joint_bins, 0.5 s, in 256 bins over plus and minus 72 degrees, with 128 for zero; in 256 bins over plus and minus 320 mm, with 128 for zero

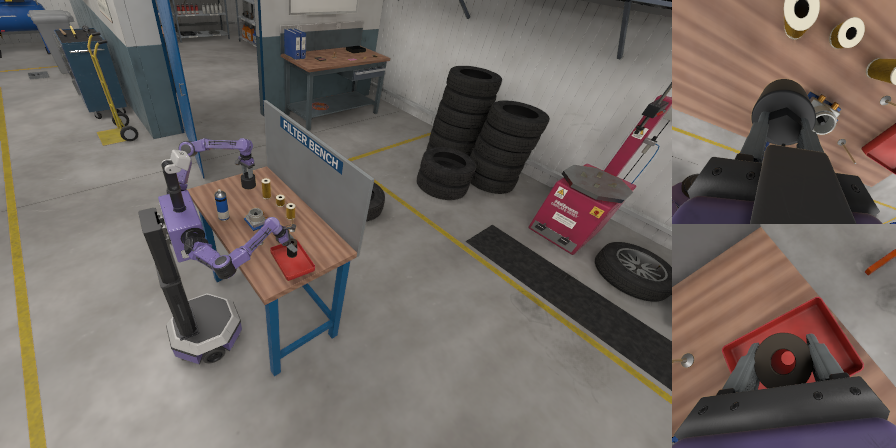R joints 144 73 49 109 55 87 27, 560 -403 1150, 54 -17 -82, -31 -95 0, 61. L joints 158 20 33 79 8 -112 88, 503 194 1281, 0 0 -100, 42 -91 0, 41. Torso joints 790. Base. Camera -13 -1639 2517, 43 62 -66, 86 -50 9

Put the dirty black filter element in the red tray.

127 129 127 129 127 126 129 139 128 128 128 128 128 128 128 86 128 128 128 128
